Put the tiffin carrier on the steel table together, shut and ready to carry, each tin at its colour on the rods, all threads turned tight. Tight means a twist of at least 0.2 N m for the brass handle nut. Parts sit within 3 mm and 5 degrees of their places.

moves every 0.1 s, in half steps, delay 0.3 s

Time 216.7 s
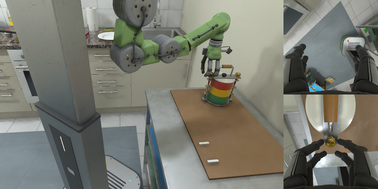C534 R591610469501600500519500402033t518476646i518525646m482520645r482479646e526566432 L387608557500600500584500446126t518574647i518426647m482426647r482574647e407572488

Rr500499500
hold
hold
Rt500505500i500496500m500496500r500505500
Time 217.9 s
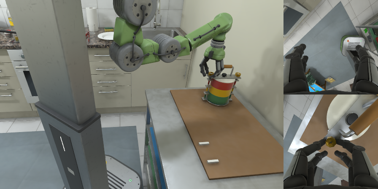C534 R592610467500600500571500429026t518479646i518521647m482517646r482484647e526565431 L387608557500600500584500446126t518574647i518426647m482426647r482574647e407572488

R495502516500610500500r500511496
R497502516502616500500t500511496i500485495m500493497
R501502516502618500500e511512511
R505502516500618500500m500496499e511500511
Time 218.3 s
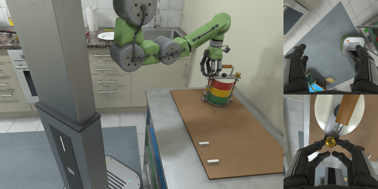C534 R591610469500600500515500401020t519482646i518519646m482508643r482494643e527568433 L387608557500600500584500446126t518574647i518426647m482426647r482574647e407572488

R507502513500616500500e511494511
R509502509500604500500e511498509
R509502507500586500500e509498507
R504502502500550500500
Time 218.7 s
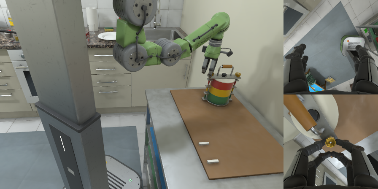C534 R592610473500600500443500418020t518482646i518518646m482507643r482494642e528570434 L387608557500600500584500446126t518574647i518426647m482426647r482574647e407572488

R500502500
R498502498502504500500
hold
R498502498500500500500
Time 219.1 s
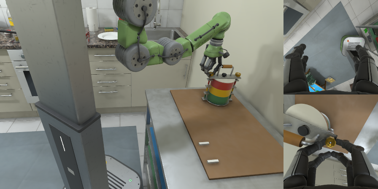C534 R594610474500600500410500456020t518482646i518518646m482507643r482494643e530569436 L387608557500600500584500446126t518574647i518426647m482426647r482574647e407572488

hold
Rt500508497i500489496m500497499r500503499
R498500498t500503499i500496499m500499500r500501500
R498500498500492500500t500499500i500501500m500501500r500499500
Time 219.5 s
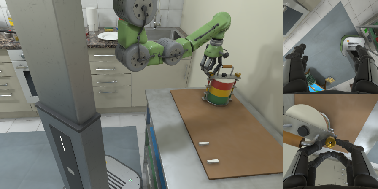C534 R594610474501600500410500457020t518482646i518518646m482507643r482494643e530569436 L387608557500600500584500446126t518574647i518426647m482426647r482574647e407572488

R494500495500462500500t500499500m500501500r500499500
R489500491500428500500t500498500i500502500m500502500r500498500
R487502487500402500500t500498500i500502500m500503500r500497500
R489500485500386500500t500495500i500505500m500508501r500492501
R494500481500382500500t500495500m500511502r500488502e487486489
